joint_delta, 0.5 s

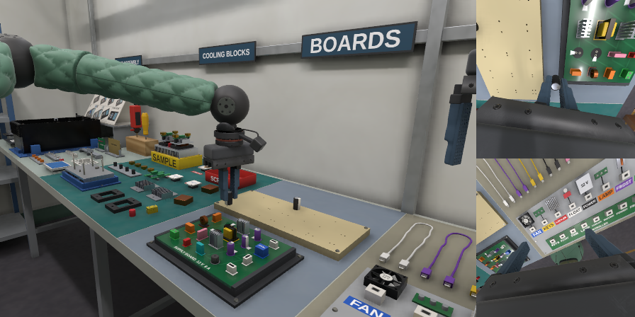R joints 106 27 -87 98 -75 98 -107, 740 8 231, 0 0 -100, 0 -100 0, 110. L joints -39 109 36 116 101 -79 -47, 644 480 61, 0 0 -100, -100 -10 0, 17. Torso joints 467. Camera 332 -116 308, 48 85 -23, 87 -49 1

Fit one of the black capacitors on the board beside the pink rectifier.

L493485528583487485002483
